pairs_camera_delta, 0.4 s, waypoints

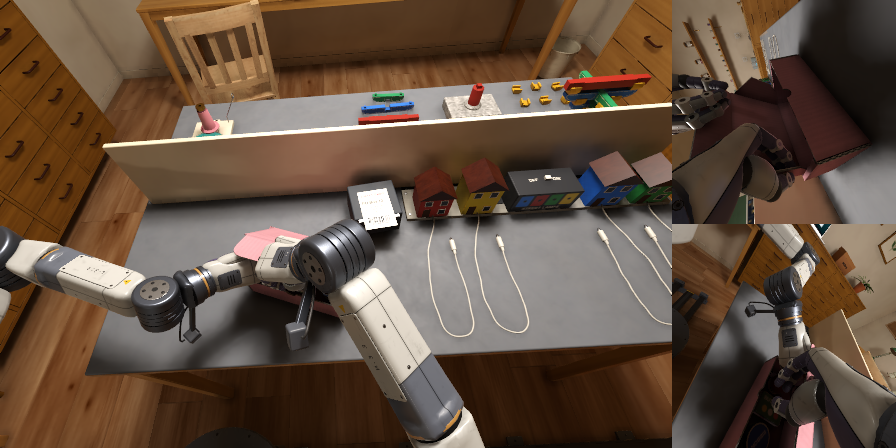R -84 109 566, 10 43 90, -95 -24 22, 12, tips 15 33 124, 24 61 125, 6 61 126, -10 40 66, -21 39 60. L -170 59 687, 11 -47 88, -99 -3 11, 0, tips 13 -35 124, 24 -48 123, 6 -52 124, -11 -43 56, -22 -41 51. Base. Camera 696, -5 -55 -83

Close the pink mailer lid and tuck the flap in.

R: position x=+0 y=+1 z=+2 rotation rx=-0.3 ry=+0.3 rz=+0.1 grip=-1 thumb thumb_x=+0 thumb_y=+0 thumb_z=+0 index index_x=+0 index_y=+0 index_z=+0 middle middle_x=-1 middle_y=+0 middle_z=-1 ring ring_x=+0 ring_y=-1 ring_z=+0 little little_x=+0 little_y=+0 little_z=+0 | L: position x=+0 y=+0 z=+1 rotation rx=-0.4 ry=-0.5 rz=+0.0 grip=+9 thumb thumb_x=+0 thumb_y=+4 thumb_z=-1 index index_x=+0 index_y=-5 index_z=+0 middle middle_x=+0 middle_y=-5 middle_z=+0 ring ring_x=+0 ring_y=+0 ring_z=+0 little little_x=+1 little_y=+1 little_z=+1
